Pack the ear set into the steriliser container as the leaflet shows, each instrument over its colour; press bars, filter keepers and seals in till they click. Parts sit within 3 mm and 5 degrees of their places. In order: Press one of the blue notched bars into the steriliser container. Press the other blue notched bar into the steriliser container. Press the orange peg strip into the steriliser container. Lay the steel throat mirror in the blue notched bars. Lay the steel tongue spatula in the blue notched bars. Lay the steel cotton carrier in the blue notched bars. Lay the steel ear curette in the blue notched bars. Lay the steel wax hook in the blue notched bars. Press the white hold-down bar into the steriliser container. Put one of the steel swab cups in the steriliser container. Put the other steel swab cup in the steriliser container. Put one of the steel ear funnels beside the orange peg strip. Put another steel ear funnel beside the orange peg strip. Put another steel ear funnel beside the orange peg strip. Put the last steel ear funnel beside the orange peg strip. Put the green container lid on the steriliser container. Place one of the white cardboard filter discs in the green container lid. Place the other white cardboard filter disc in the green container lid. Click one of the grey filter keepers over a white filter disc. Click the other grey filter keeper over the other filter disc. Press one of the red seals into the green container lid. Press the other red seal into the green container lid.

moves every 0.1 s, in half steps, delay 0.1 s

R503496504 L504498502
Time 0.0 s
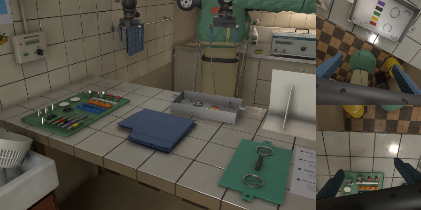C523 R464576658500600500597500475110e438457765 L586570601500600500403500525110e712521596

B501500502
B505501506
B510502513
B514502519
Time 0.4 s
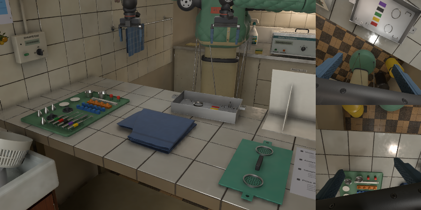C523 R465576655500600500597500476110e437457762 L588569600500600500403500524110e714521596

R505498496 B519503525
B523504530
B527505536
B530505539
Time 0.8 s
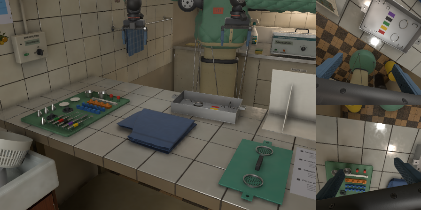C523 R473576633500600500599500484110e437457740 L600570588500600500401500516110e725521595

B532506542
B534506545
B534506545
B534506545
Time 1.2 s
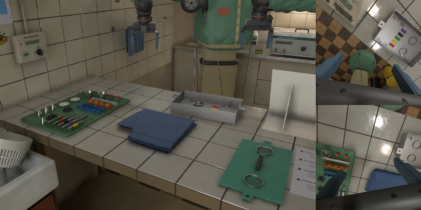C523 R489576601500600500600500497110e440457705 L621570573500600500400500503110e743521596

B533506544
B532506543
B530506539
B527505536
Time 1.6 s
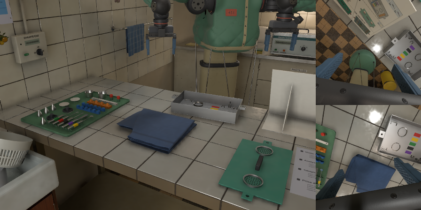C523 R510576572500600500599500510110e447457668 L645570561500600500401500490110e763521599

B523504530
B520503526
B515502519
B510502513
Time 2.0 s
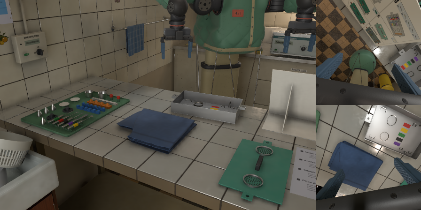C523 R526576554500600501598500519110e456457642 L661570554500600500402500482110e776521603

L500496504 B505501507
hold
hold
hold
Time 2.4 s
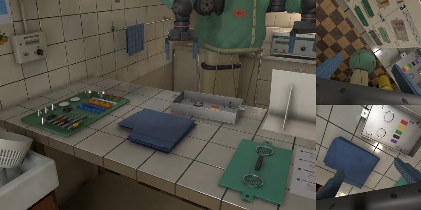C523 R529576550500600500598500520110e458457636 L664569553500600500402500480110e780520604

hold
hold
L503494499500508500500
L498486499500518500500
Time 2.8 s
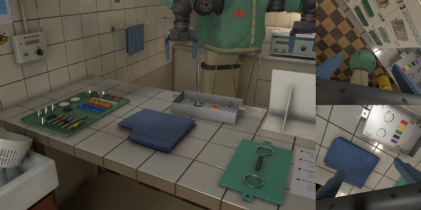C523 R529576550500600500598500520110e459457635 L664570553500600500402500480110e780521604

L493474496500534500500
L489466495500546500500
L488462492499554502500
L489462490499556502500
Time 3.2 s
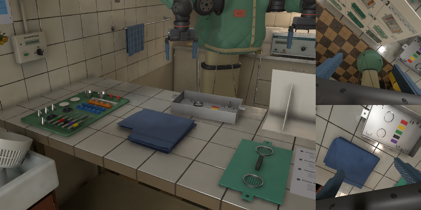C523 R529576550500600500598500520110e459457635 L662564551500600500400500508110e778519602

L491462491500556500500
L491462491500556500500
L491464491500554500500e480488483
Re502508483 L492470494500546500500e480486486
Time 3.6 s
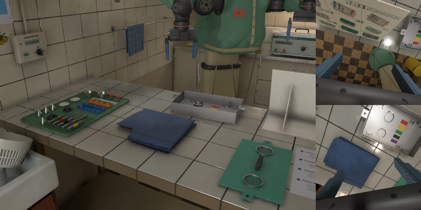C523 R529576550500600500598500520110e459457635 L660557549500600500413500549110e775516600

L495478497498532499500
L498486499498520499500
L500488500500510500500
hold
